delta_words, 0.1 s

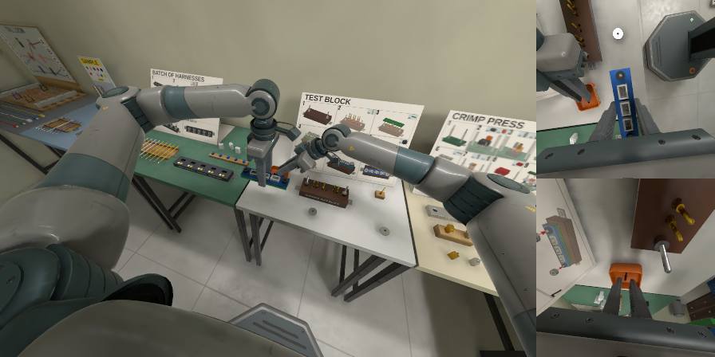R 51 502 520, -59 77 25, -39 0 -92, 17. L -11 431 411, 0 100 0, -36 0 -93, 40. Camera 1319, 0 73 69, 100 0 0

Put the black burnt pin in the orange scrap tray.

R right 1 up 10 near 1 L up 1 tipaway 0 close 11
